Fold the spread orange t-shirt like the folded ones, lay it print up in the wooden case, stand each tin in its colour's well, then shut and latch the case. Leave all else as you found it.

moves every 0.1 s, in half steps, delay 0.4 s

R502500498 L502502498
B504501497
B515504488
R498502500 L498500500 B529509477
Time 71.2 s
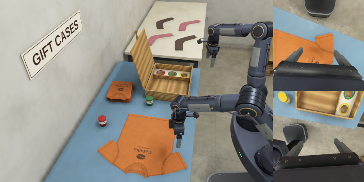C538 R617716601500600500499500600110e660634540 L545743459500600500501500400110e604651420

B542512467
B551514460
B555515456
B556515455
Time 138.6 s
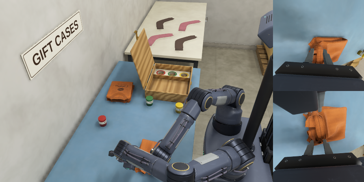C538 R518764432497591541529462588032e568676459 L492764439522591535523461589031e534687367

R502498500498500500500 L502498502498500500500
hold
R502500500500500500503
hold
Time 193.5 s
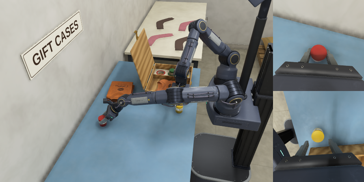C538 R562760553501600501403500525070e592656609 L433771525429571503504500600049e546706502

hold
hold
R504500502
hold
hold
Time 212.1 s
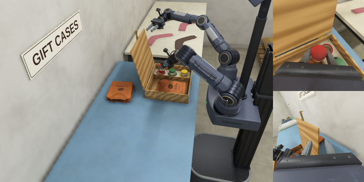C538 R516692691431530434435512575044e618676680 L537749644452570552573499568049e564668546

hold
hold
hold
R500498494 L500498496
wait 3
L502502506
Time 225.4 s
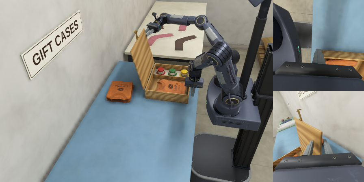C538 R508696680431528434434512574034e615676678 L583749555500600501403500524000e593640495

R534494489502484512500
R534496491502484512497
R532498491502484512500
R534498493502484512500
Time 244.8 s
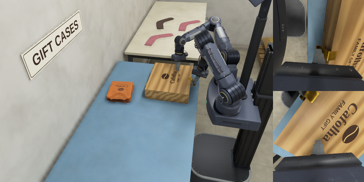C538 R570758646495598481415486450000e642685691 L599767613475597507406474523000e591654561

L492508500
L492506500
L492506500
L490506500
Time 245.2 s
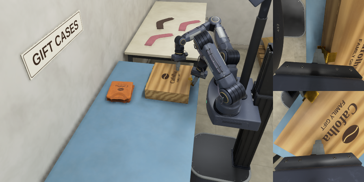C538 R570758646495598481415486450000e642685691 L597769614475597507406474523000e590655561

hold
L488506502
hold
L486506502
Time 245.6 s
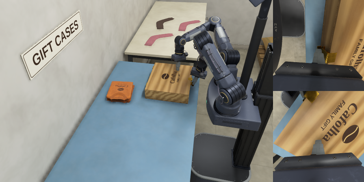C538 R570758646494598481415485450000e642685691 L597769614475597507406475524000e590655561

R502514496
L486506502
hold
hold
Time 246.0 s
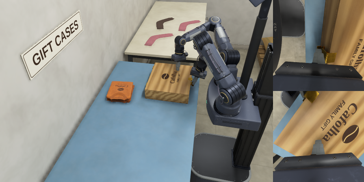C538 R571758646494598481415485450000e642685691 L597769614476597507406475524000e589655561

hold
R502518494
hold
R500520494
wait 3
L484506502
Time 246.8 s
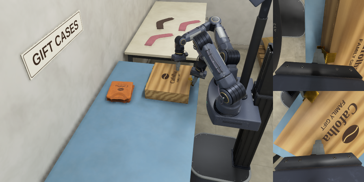C538 R570758646494598481415485450000e642685691 L597769614476597507406475524000e589656561

hold
hold
L482506504
hold
L480506504
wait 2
L478504504
hold
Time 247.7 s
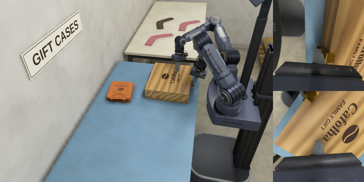C538 R570758646494598481415486450000e642685691 L596769614477597506406476524000e588656561

L478504504
L484504502
hold
hold
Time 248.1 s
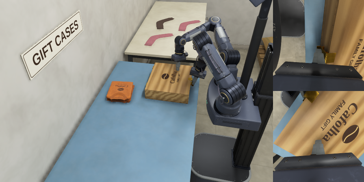C538 R570758646494598481415485450000e642685691 L596769614477597507406476524000e588656561

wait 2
L488504502
L492504500
L498504498
L504500496
L510492496
L514484496
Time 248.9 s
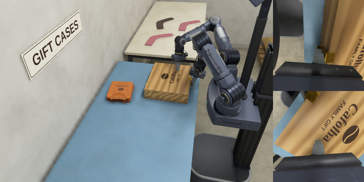C538 R570758646494598481415485450000e641685691 L595769614477597507406476524000e588656561

L512478496
L508476496
L506484498
hold
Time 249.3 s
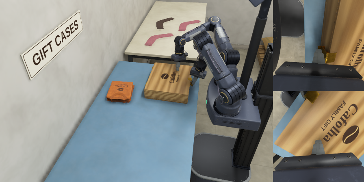C538 R570758646494598481415486450000e641685691 L596769614475597507406474523000e590655561

hold
hold
hold
hold
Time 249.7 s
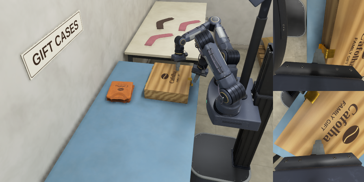C538 R570758646494598481415486450000e641685691 L598764613475597507406474523000e591652558

L498504500
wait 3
R504516494 L500494498
R504510494496500498506 L500486498498500498510
R504502494 L502476496498500496507
R504494496496500498508 L502470496498500496508
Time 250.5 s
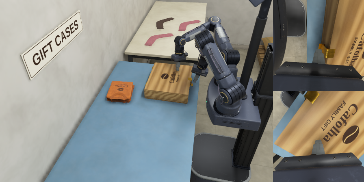C538 R570758646494598481415485450000e642685691 L598764613475597507406474523000e591652559

R506484498 L502466494498500494500
R502476502498500500503 L502464494498500494503
R502474502 L502464492498500494500
R502474502 L502466490498500494508e486492472
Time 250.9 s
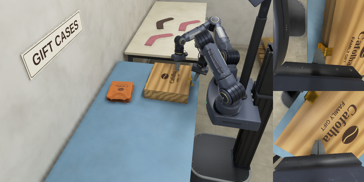C538 R570757645495598480415486450006e642684691 L598759613477597506406477524006e590651555

R504476502 L500468490
R504476504500500500514 L498470488500500496510
R506476508502506498500 L496472484498500494500
R504478508504510498511 L492474478498500494510
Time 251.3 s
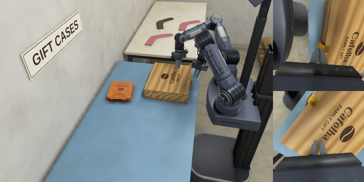C538 R571752646495598479415485450008e643682690 L599752612481598504405481524015e589649550

R508478510504510498500 L488474472498500496500
R512478512504510496511e512484494 L489474466498500496511
R514478518506512496500e514484492 L485474462500500496500
R514478520506512496512 L481474456500500496510
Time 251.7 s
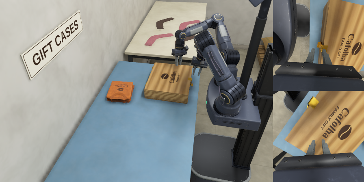C538 R572747648496598480413486453029e645679689 L598745609485599504404485524033e587647544

R516478520504510496500 L479476452498500496500
R518478522504510498511 L477476448498500494510
R520478526504510498500 L473478444
R520478526504510496509 L473480442498500496509
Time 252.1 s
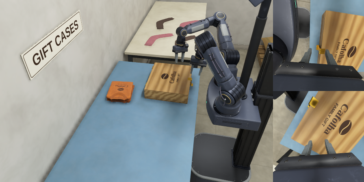C538 R574741652497599484409491461056e649674687 L594738600489599503404488524057e586643531

R518482524504510496500 L475484444498500496500
R518484522504510498504 L475486448498498496504
R516488518504508498500 L481490458
R512492514 L486494470500500498500
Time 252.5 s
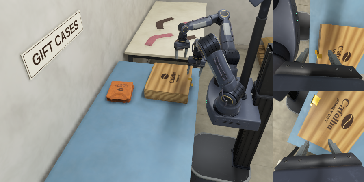C538 R578736656497599487406493466074e653670685 L589733590492600502403491525074e587641521

R506496508502502500500 L492498484
hold
L500502498498500500500
hold
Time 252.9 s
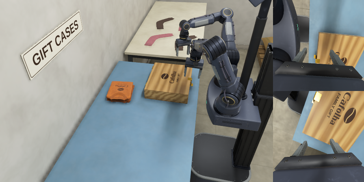C538 R581733662498599490404496472080e658666682 L584730580495600502403495524080e591639508

hold
hold
hold
hold
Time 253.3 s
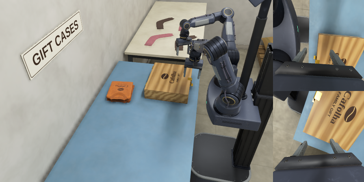C538 R581732662498599490404495473080e659666682 L583730579495600501403495524080e591639507

R500504500
hold
hold
hold
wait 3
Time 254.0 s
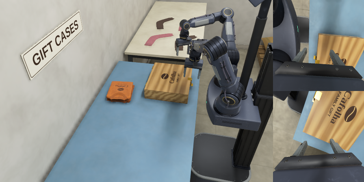C538 R581733662498599490404496473080e659666682 L583730579495600501403495524080e591639507

hold
hold
hold
hold
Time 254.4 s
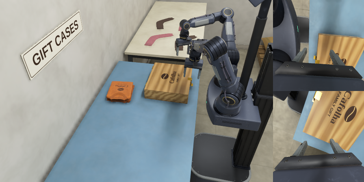C538 R581733662498599490404495473080e659666682 L583730579495600501403495524080e591639507

hold
hold
hold
hold
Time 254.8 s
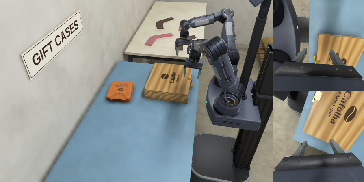C538 R581733662498599490404496473080e659666682 L583730579495600501403495524080e591639507

done
